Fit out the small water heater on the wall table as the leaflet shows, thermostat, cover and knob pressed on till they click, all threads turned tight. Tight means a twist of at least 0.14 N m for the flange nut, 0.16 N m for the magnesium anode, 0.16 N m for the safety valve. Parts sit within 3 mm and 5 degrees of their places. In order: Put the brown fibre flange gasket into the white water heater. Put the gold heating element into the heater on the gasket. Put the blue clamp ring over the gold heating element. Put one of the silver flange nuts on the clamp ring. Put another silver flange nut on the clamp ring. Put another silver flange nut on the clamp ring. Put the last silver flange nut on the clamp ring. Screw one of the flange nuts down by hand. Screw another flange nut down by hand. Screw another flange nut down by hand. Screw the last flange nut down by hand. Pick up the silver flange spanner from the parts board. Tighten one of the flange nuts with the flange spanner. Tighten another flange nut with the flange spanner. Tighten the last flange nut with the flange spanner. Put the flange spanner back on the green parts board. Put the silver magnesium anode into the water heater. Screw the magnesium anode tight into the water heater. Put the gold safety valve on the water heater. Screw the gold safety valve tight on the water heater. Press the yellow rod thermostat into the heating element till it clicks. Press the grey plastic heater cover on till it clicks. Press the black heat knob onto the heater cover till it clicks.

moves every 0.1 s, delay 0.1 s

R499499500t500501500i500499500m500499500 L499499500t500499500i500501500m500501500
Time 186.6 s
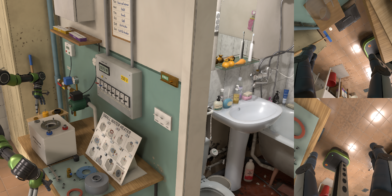C523 R374769565502600500472501404126t500425646i512574647m488574647e306706608 L294769823501600501499501400126t500575645i512426647m488426647e252688768

R500497507500500499500t500509500i500491500m500491500 L499495501501496499500t500491500i500509500m500509500
R501493517499500496500t500512500i500488500m500488500 L499488503501491499500t500488500i500512500m500512500
R502487534498500493500t500511500i500489500m500489500 L499479506503481497500t500489500i500511500m500511500
R504480551498501489500i500498500m500498500 L500471509504472496500t500489500i500511500m500511500
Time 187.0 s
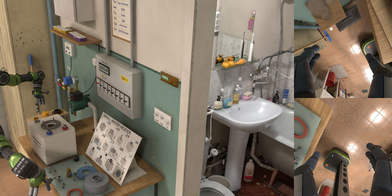C523 R374768568504600500472501404112t500435646i512564647m488564647e305707609 L294767823502600502505502400112t500566646i512436647m488436647e251689767

R505475565498501486500t500509501i500494501m500494501 L499465511505463494500t500489500i500511500m500511500
R506471573500501484500t500502500i500497500m500497500 L500463512505458492500t500489500i500511500m500511500
R506470577502500483500t500502499i500497499m500497499 L499463511505455490500t500489500i500511500m500511500
R507469578504500484500t500500499i500498499m500498499 L500463510504454489500t500489500i500511500m500511500
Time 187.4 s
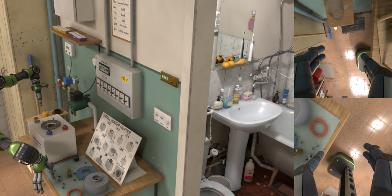C523 R377761588519598497471503404100t500442646i512558647m488558647e293710621 L295757827506599510544506410087t500553646i512448647m488448647e246694762

R508470579506500485500t500512501i500492501m500492501 L500464509503453488500t500489500i500511500m500511500
R508470578508500487500t500501500i500499500m500499500 L501464509503453487500t500496500i500503500m500503500
R509470578509500490500t500498500 L500464510502453486500t500485498i500512499m500512499
R509470578509500493500 L501463510501454485500t500497500i500503500m500503500
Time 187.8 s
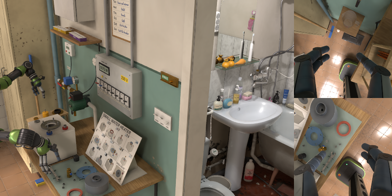C523 R379751613534594503472512405091t500446646i512554647m488554647e279710630 L295745831511598518583501444067t500543646i512458647m488458647e239700754

R509470579508500496500 L501462510501455485500t500485497i500512498m500512498
R509469579508500498500 L501462511500457485500t500504500i500498500m500498500
R509470576506499501500 L501464510500463486500
R509472572505499503500 L501469509500471489500t500508501
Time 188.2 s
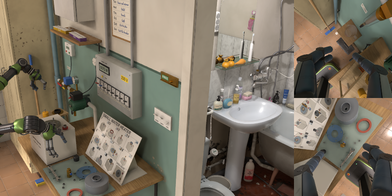C523 R382741639537592510473521406097t500442646i512556647m488556647e272709629 L295733835516596525599486491051t500534645i512465646m488465646e236704746

R509476563503500504500 L501477506500481492500
R507480553502500504500 L500487503
R506484540501500503500 Li500499500m500499500
R503488528
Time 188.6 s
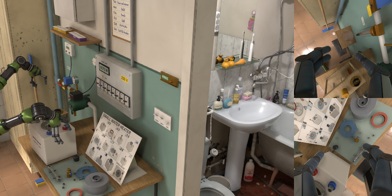C523 R385734659533594512472522407098t500442646i512556647m488556647e278710625 L296727837518594528597478512061t500540645i512462646m488462646e235705744

R501493516500500501500
R500496507
hold
hold
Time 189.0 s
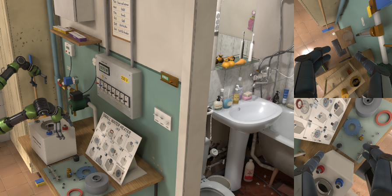C523 R385731665532594512472522407098t500442646i512556647m488556647e282710625 L296726837518594529597478512061t500540645i512461646m488461646e235705744

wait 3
L499498499
R499499498
hold
L499499498
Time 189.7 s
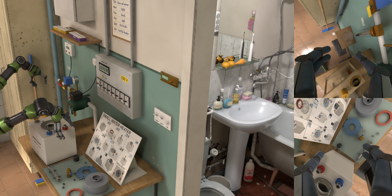C523 R385731665532594512472522407098t500442646i512556647m488556647e282710625 L296726837518594529597478512061t500540645i512461646m488461646e235705744

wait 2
L499499499
B500499500
B498493503
B496482508
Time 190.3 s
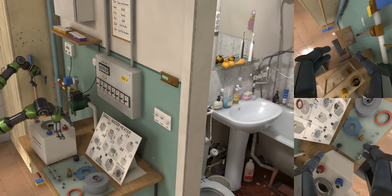C523 R385731665532594512472522407098t500442646i512556647m488556647e282710625 L296726837518594529597478512061t500540645i512461646m488461646e235705744

B493470513
B491458517
B488449521
B487442524
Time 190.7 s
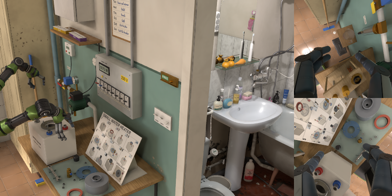C523 R389731660532594513475521406098t500442646i512556647m488556647e288710616 L294727829517594529596478515061t500540645i512461646m488461646e237705733

B486437526
B486435527
B486436528
B487439526
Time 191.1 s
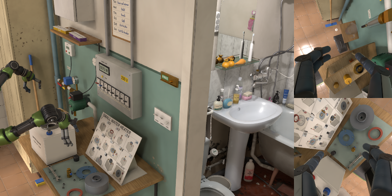C523 R400731645531594516482522404098t500442646i512556647m488556647e302710595 L292726807515594531595478522061t500540645i512461646m488461646e242705708

B488444524
B489452521
B491461517
B494472511
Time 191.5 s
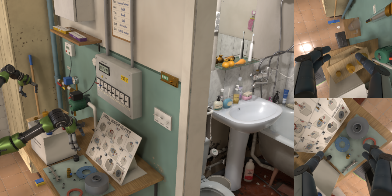C523 R412732635529594518489522403098t500442646i512556647m488556647e317710578 L292726788512594532593478529061t500540645i512461646m488461646e249705686

B497484506
hold
hold
hold
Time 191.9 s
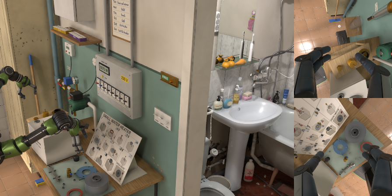C523 R416732631529594519491522403098t500442646i512556647m488556647e322710572 L293726782512594532592478531061t500540645i512461646m488461646e252705679

hold
hold
hold
hold
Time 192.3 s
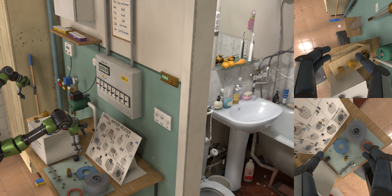C523 R414731632529594518491522403098t500442646i512556647m488556647e322710572 L292726783512594532592478531061t500540645i512461646m488461646e251705679

hold
hold
hold
hold
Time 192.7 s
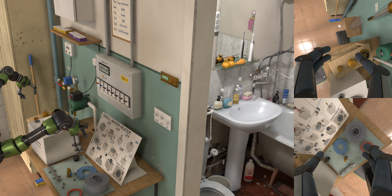C523 R415731632529594518491522403098t500442646i512556647m488556647e322710572 L292726783512594532592478531061t500540645i512461646m488461646e252705679

hold
hold
R497510493
R495521487500501500500
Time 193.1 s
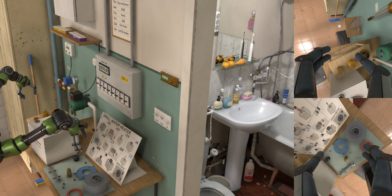C523 R415731632529594518491522403098t500442646i512556647m488556647e322710572 L292726783512594532592478531061t500540645i512461646m488461646e251705679

R490538478500503502500
R488551470499504504500
R485562464497505507500
R484569460495506510500
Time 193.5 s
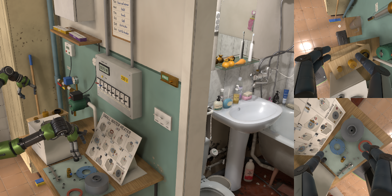C523 R413741626528594518489521403098t500442646i512556647m488556647e316709570 L292726783512594532592478531061t500540645i512461646m488461646e251705679

R484571460493506513500
R484571461492506515500
R487566467491506515500
R489559474492505514500
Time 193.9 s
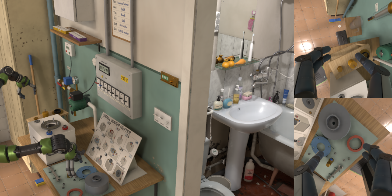C523 R408764614516598510480513403098t500442646i512556647m488556647e311709571 L292726783512594532592478531061t500540645i512461646m488461646e252705679

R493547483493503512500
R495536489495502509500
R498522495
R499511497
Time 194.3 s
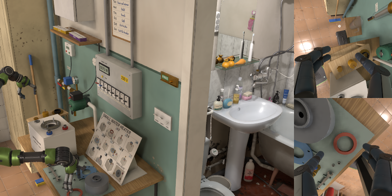C523 R405781607502600502475502403098t500442646i512556647m488556647e316709572 L292726783512594532592478531061t500540645i512461646m488461646e252705679

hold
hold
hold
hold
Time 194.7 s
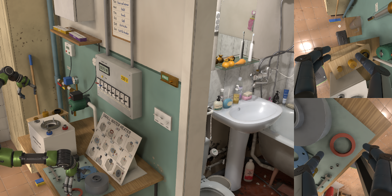C523 R405784606500600500474500403098t500442646i512556647m488556647e317710572 L292726783512594532592478531061t500540645i512461646m488461646e252705679

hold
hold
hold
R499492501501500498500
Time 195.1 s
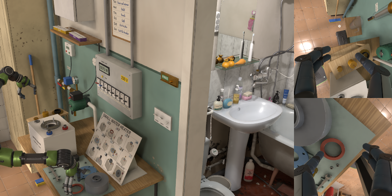C523 R405784606500600500474500403098t500442646i512556647m488556647e317710572 L292726783512594532592478531061t500540645i512461646m488461646e252705679

R498486504502500495500
R498486509502500494500
R497492513502500496500
R498502514501500499500
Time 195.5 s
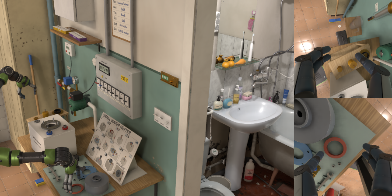C523 R404780608505600502475503403098t500442646i512556647m488556647e315709572 L292726783512594532592478531061t500540645i512461646m488461646e251705679

R500510511500500502500
R500516507498500505500
R501520503498500506500
R500525500498500504500
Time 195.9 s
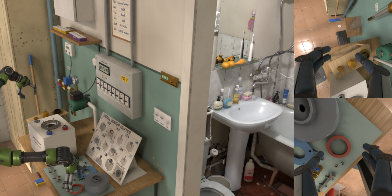C523 R404783612503600501474502403098t500442646i512556647m488556647e316710571 L292726783512594532592478531061t500540645i512461646m488461646e252705679

R500529499
R498528499
R499522499
R499513499
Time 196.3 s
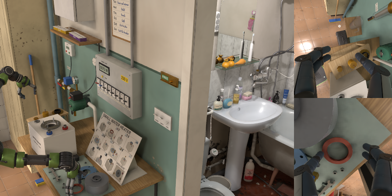C523 R404792612500600500474500403098t500442646i512556647m488556647e320710573 L292726783512594532592478531061t500540645i512461646m488461646e252705679

hold
hold
R499502499
Rt500501500
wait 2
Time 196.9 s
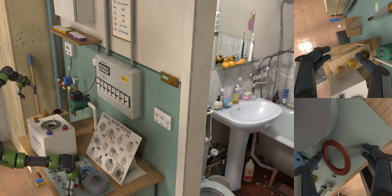C523 R404794612500600500474500403098t500441645i512557647m488557647e321710573 L292726783512594532592478531061t500540645i512461646m488461646e252705679

R499499499
R499497499t500502500
R499495499
R499494499
R499493499
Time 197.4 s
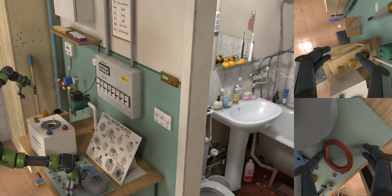C523 R404794612500600500474500403097t500442645i512557647m488557647e321710573 L292726783512594532592478531061t500540645i512461646m488461646e252705679

R500493499
R500488499
R500483499t500499500
R500485499
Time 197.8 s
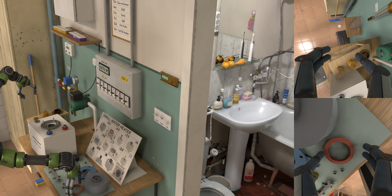C523 R404791612500600500474500403097t500443645i512557647m488557647e320710572 L292726783512594532592478531061t500540645i512461646m488461646e252705679

hold
hold
hold
hold
R499498505500494500500
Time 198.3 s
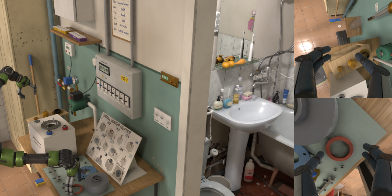C523 R404788612500600500474500403098t500442645i512557647m488557647e319710572 L292726783512594532592478531061t500540645i512461646m488461646e252705679

R498498509500488500500
R497506510500488500500
R498516507
R498519504
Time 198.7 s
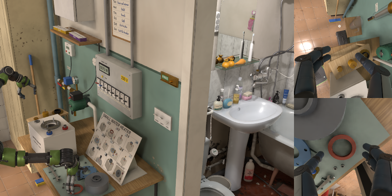C523 R404789615500600499484499401098t500442645i512557647m488557647e321710573 L292726783512594532592478531061t500540645i512461646m488461646e252705679

R499516501
R499510500501499500500
hold
hold
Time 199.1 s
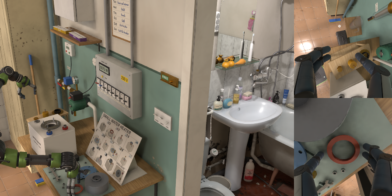C523 R403794615500600500486500401098t500442645i512557647m488557647e323710573 L292726783512594532592478531061t500540645i512461646m488461646e252705679

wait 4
R500500499
Rt500504500i500496500m500496500
R500501499t500512500i500488500m500488500
Rt500503500i500498500m500498500
Rt500502500i500498500m500498500
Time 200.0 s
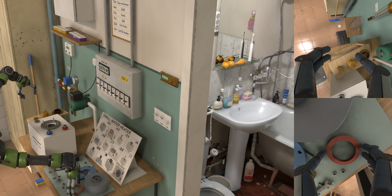C523 R403794615500600500487500401090t500446646i512553647m488553647e323710573 L292726783512594532592478531061t500540645i512461646m488461646e252705679

Rt500501500i500501500m500500499
Rt500505500i500496500m500496500
hold
hold
Rt500503500i500497500m500497500
hold
Ri500497500
Rt500504500m500497500
Ri500497500
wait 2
R500498499
R500496499
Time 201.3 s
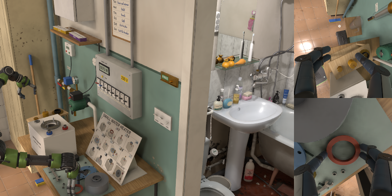C523 R403794615500600500487500401080t500452645i512549647m488549646e323710573 L292726783512594532592478531061t500540645i512461646m488461646e252705679

R500491499
R499488499
R499489499
hold
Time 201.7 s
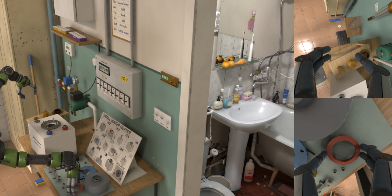C523 R404792615500600500487500401080t500452645i512549647m488549647e323710573 L292726783512594532592478531061t500540645i512461646m488461646e252705679

hold
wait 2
R500496499
R499490499501499498500
R499479500502498496500
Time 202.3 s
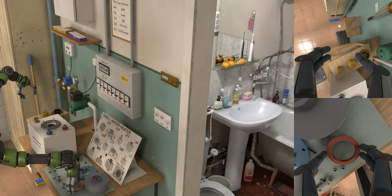C523 R403790615500600500487500401080t500452645i512549647m488549647e322710573 L292726783512594532592478531061t500540645i512461646m488461646e252705679

R497468502504496493500
R492456511505494491500
R485450522507492489500
R477450538508490488500
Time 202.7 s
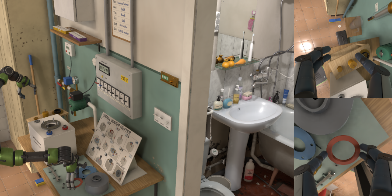C523 R403782616506600504490504401080t500452645i512549647m488549647e317710571 L292726783512594532592478531061t500540645i512461646m488461646e251705679

R470452550510488488500
R465455559511486490500
R463456563511485492500
R462457565510484495500
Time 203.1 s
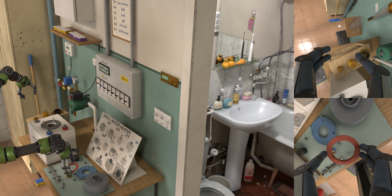C523 R395766631518597514504514401080t500452645i512549647m488549647e309708565 L292726783512594532592478531061t500540645i512461646m488461646e251705679

R462457565508483497500
R463456566506482499500
R463456566504482500500
R463456567501482502500
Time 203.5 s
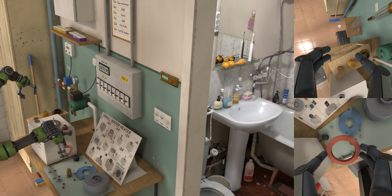C523 R383752652519595526522522405080t500452645i512549647m488549647e313708562 L292726783512594532592478531061t500540645i512461646m488461646e252705679

R462458568499483503500
R461463570495483504500
R460470573493483505500
R459477575490484505500
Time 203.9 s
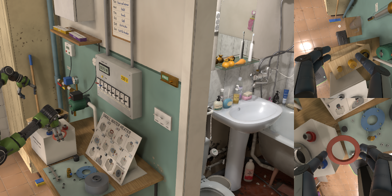C523 R371739674512595528539521411080t500452645i512549647m488549647e325710572 L292726783512594532592478531061t500540645i512461646m488461646e252705679

R459482576488485506500
R461486571487487505500
R464489565487488505500
R469494554488490504500
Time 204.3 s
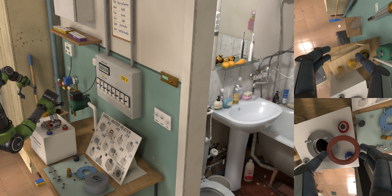C523 R357733698503598517553513416080t500452645i512549647m488549647e335707596 L292726783512594532592478531061t500540645i512461646m488461646e252705679

R475499543489492503500
R483506529491494502500
R489510519492496501500
hold
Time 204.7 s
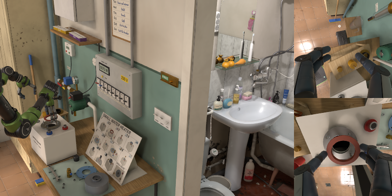C523 R348733713499600504561504421080t500452645i512549647m488549647e338700616 L292726783512594532592478531061t500540645i512461646m488461646e251705679

R497504504498499501500
hold
R500500499
hold
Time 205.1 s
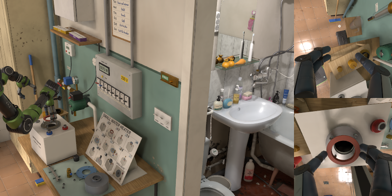C523 R347735716498600499563501422080t500452645i512549647m488549647e338697620 L292726783512594532592478531061t500540645i512461646m488461646e251705679

hold
hold
R500502498
R501505497
R501508496
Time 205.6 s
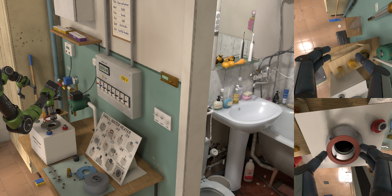C523 R347736716497600499563501422080t500452645i512549647m488549647e338697620 L292726783512594532592478531061t500540645i512461646m488461646e251705679

R501509495
R500510496
R500510497
R500511498
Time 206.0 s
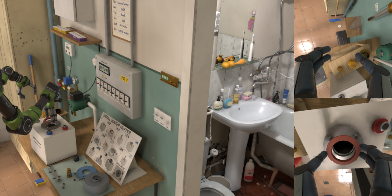C523 R347739715497600499563501422080t500452645i512549647m488549647e338698619 L292726783512594532592478531061t500540645i512461646m488461646e251705679

R500511498
R500512498
R500511498
R500508498
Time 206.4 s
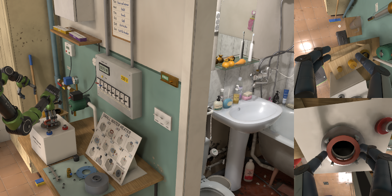C523 R347743715497600499563501422080t500452645i512549647m488549647e338698618 L292726783512594532592478531061t500540645i512461646m488461646e251705679

hold
hold
hold
hold
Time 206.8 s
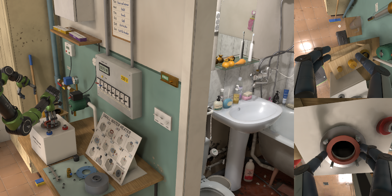C523 R347744715498600499563501422080t500452645i512549646m488549647e338699618 L292726783512594532592478531061t500540645i512461646m488461646e251705679

hold
R500500499500500500500
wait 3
Rt500502500i500498500m500499500
Rt500499500i500499500m500499500
Rt500498500i500502500m500502500
